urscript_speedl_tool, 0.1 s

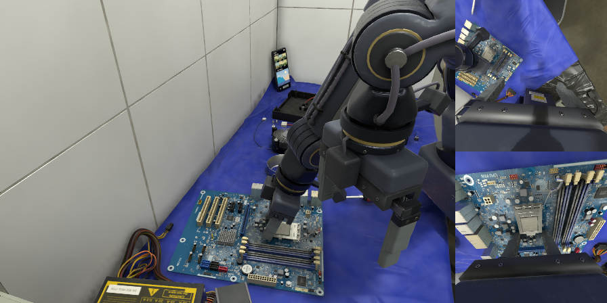R 61 525 497, -30 95 7, -22 1 -98, 46. L 143 315 300, 0 100 0, 35 0 -94, 110. Camera 546, -3 56 83, 100 5 0

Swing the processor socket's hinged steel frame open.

speedl(in_tool([-0.010, -0.001, -0.029, 0.00, 0.00, 0.00]), a=5) # right
rq_move(157) # right
speedl(in_tool([0.000, 0.000, 0.000, 0.00, 0.00, 0.00]), a=5) # left
rq_move(0) # left
